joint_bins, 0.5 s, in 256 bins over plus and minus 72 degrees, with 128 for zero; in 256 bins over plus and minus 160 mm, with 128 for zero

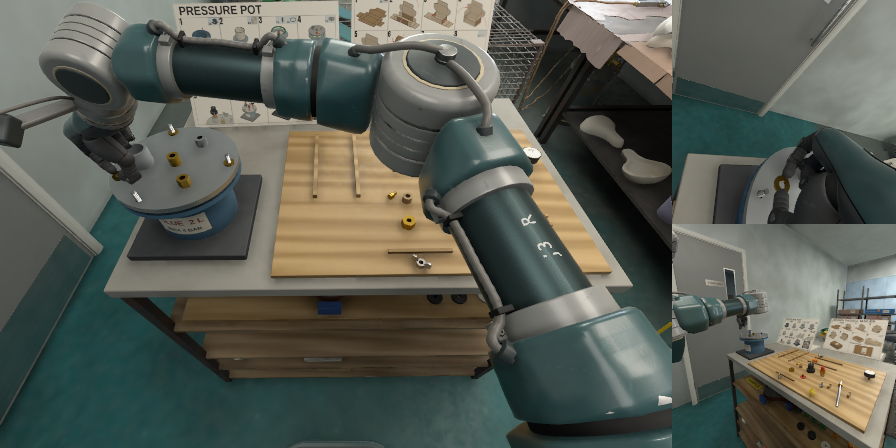R joints 100 -11 -88 73 82 -59 28, 485 331 205, 1 0 -100, 50 86 0, 6, tips 18 32 107, 18 61 108, 7 45 63, -10 42 56, -22 42 51. Torso joints 655. Base. Head 0 52. Camera 129 1 539, 62 0 -79, 0 -100 0

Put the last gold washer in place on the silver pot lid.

124 126 125 127 125 131 127 0 128 128 128 128 128 128 128 128 128 128 128 128 128 128 128 128 128 128 128 128 128
